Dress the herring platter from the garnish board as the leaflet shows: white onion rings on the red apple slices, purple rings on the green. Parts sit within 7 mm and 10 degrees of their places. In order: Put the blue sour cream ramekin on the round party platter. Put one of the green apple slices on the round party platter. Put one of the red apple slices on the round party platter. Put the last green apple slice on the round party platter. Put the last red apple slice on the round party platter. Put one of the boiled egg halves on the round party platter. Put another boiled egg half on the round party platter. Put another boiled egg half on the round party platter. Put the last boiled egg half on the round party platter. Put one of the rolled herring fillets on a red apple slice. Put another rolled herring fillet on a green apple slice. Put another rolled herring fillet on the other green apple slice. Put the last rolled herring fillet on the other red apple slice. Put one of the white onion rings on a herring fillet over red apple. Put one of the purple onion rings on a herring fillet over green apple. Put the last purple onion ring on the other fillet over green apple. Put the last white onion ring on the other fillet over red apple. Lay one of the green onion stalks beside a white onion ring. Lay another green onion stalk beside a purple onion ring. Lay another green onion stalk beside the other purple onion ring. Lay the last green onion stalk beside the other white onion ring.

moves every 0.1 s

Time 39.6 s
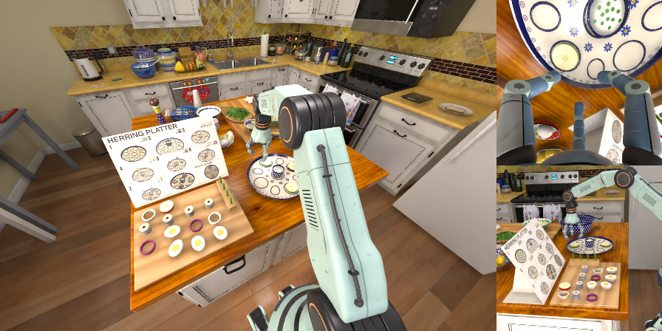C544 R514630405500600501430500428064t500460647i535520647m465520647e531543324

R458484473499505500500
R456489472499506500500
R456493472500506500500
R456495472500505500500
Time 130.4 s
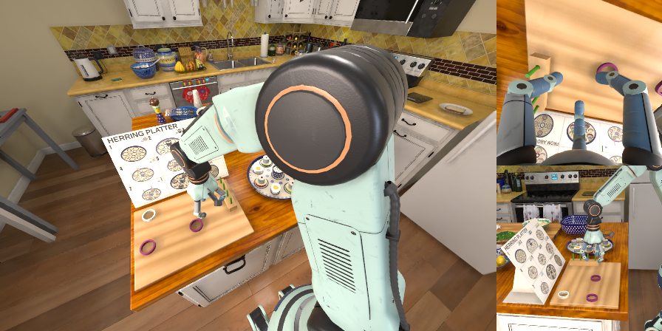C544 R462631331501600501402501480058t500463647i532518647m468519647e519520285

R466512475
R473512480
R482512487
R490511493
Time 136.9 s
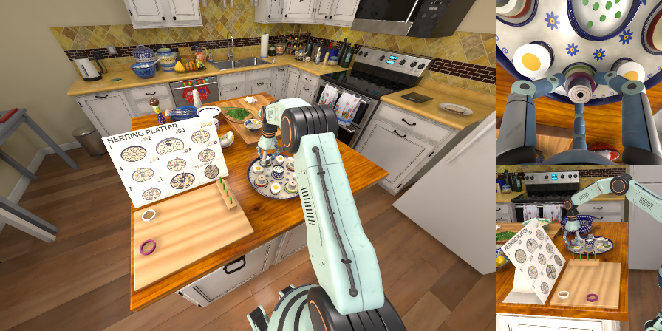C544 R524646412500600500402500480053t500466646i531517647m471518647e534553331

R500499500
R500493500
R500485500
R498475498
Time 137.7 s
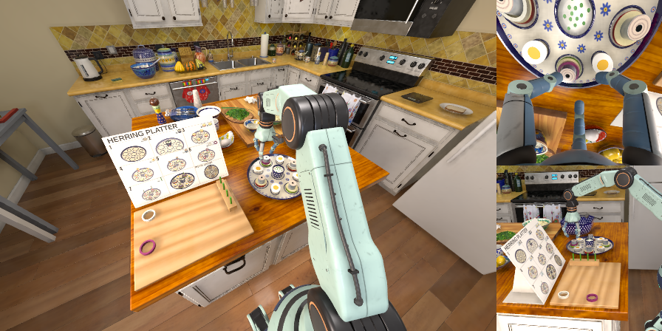C544 R518629406500600501402500480057t500463646i532518647m468518647e532542323

R466484466
R465489465
R464492465
R463494464
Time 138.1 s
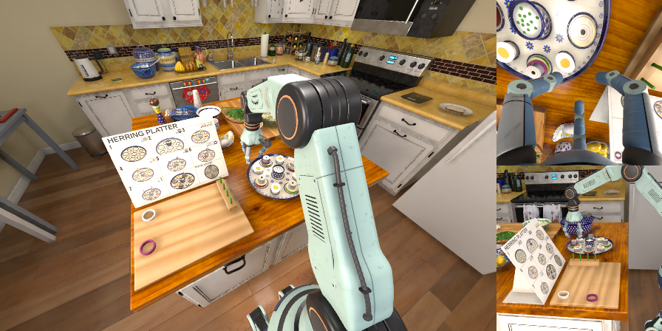C544 R505624393500600501402500480058t500463646i532518647m468518647e527533312

R464496464
R465498465
R464499464
R463500464
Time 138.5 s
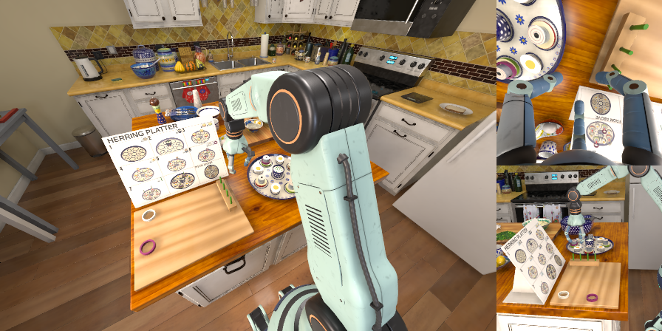C544 R487623375500600501402500480058t500463646i532518647m468518647e523527302

R464502464
R464503464
R463503464
R464503465
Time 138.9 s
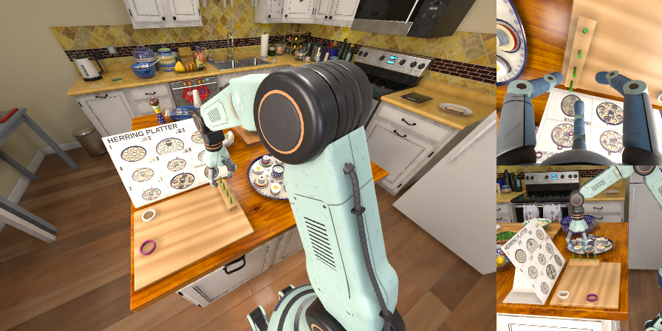C544 R470624358500600500402500480058t500463646i532518647m468518647e518525295

R465504464
R464504464
R464505465
R464506465
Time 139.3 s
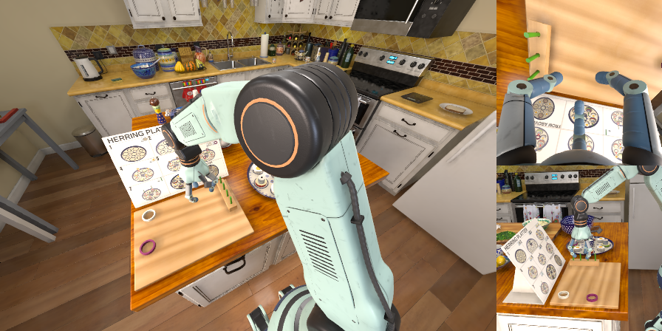C544 R454626342500600500402500480058t500463646i532518647m468518647e513525291

R464507465
R464507464
R464508464500500500500
R465508465
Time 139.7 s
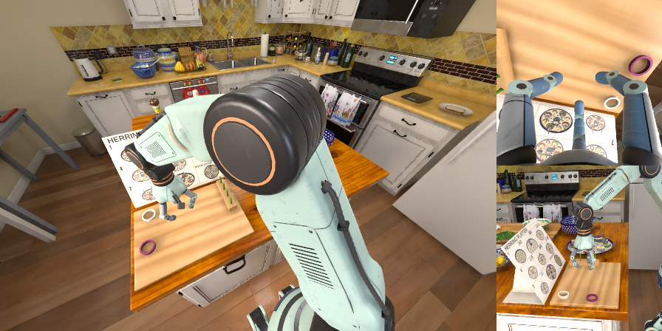C544 R438629326500600500402501480058t500463646i532518647m468518647e505527287

R465509465
R465510465
R466511467
R470511471
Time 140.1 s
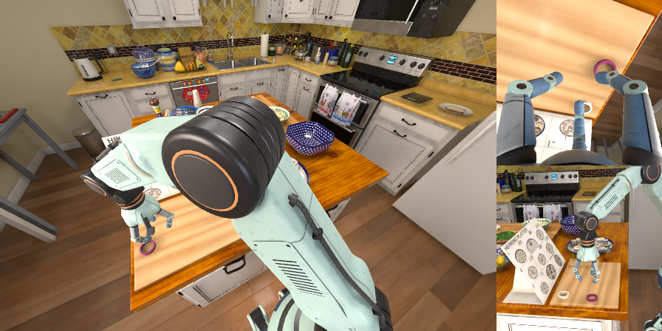C544 R423633311501600500402501480058t500463646i532518647m468518647e495532283

R476510477
R484510484
R490509490
R495505495
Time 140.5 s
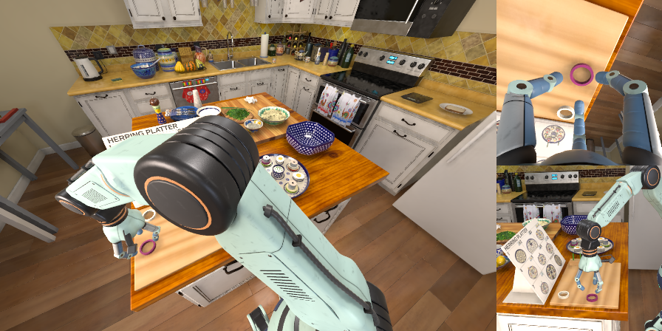C544 R415637304500600500402501480058t500463646i532518647m468518647e489536281

hold
hold
hold
R500508500
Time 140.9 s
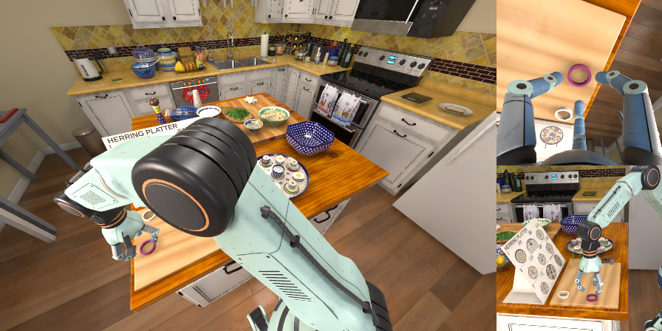C544 R414638303500600500402500480058t500463646i532518647m468518647e489536281

R500517500
R500520500
R500517500t500506500i495497500m505497500
R500513500t500510500i491495500
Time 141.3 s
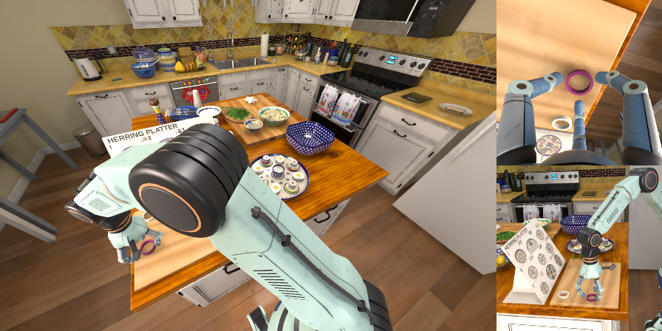C544 R414646303500600500402500480055t500464646i531518647m469518647e486539282

R500508500t500505500i495498500
R500504500t500505500i495498500m505497500
Rt500501500i498499500m502499500
Rt500505499i494496498m505497498
Rm506497498
Ri494496498m505497498
hold
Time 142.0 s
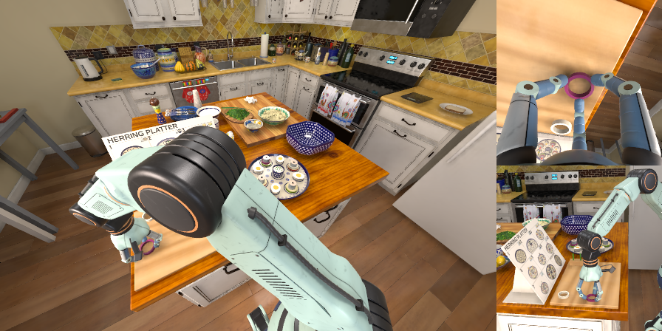C544 R414648303500600500402500480043t500471647i525514647m474515647e485539282

R500500500
R503494501
R507488503
R516484508
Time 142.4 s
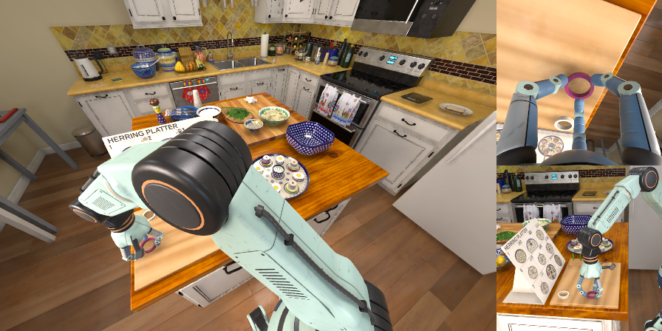C544 R417644304500600500402500480043t500471647i525514647m474515646e487538282

R525483513
R534483517
R541485519
R545486521
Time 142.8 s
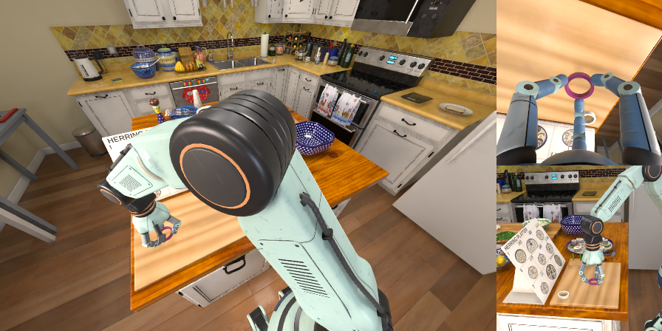C544 R433637311499600500402499480043t500471647i525514647m474515646e499529283

R546488522
R545490522
R545492521
R545492522
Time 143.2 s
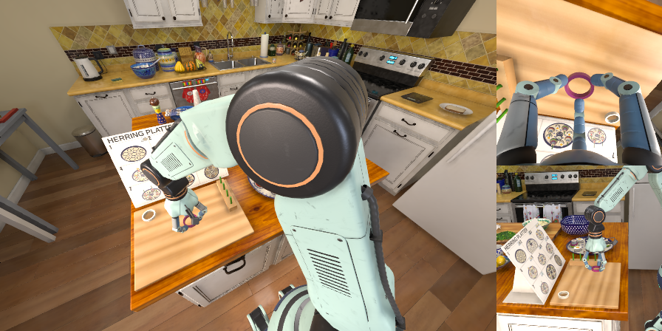C544 R453633321499600500402499480043t500471647i525514647m474515646e513522283

R546493522
R545494522
R545494522
R545495522
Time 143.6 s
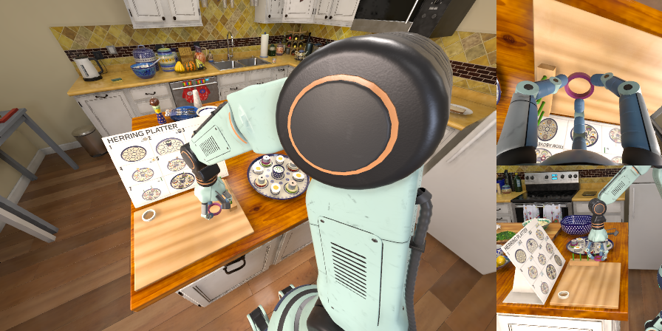C544 R470631330499600500402499480043t500471647i525514647m474515646e523518282

R546496522
R546496522
R545497522
R545498523
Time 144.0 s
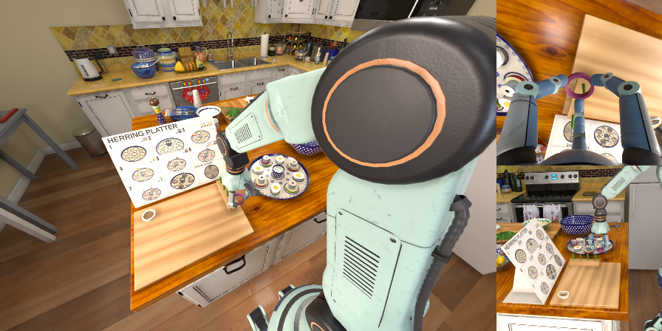C544 R493629341499600500402499480043t500471647i525514647m474515646e531516281

R546498523
R546499522500500499500
R545500522
R546500523
